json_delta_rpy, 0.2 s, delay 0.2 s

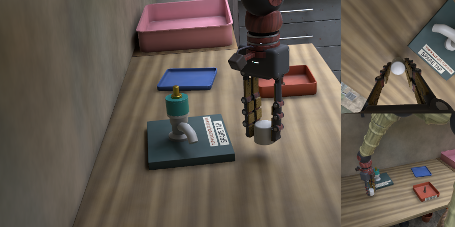R 496 493 65, 1 1 -100, 89 -46 0, 41. Camera 341 1535 559, 30 -87 -39, -95 -29 -9

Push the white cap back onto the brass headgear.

{"arm": {"position": {"x": 30.5, "y": -5.0, "z": 33.9}, "grip": 0.25}}
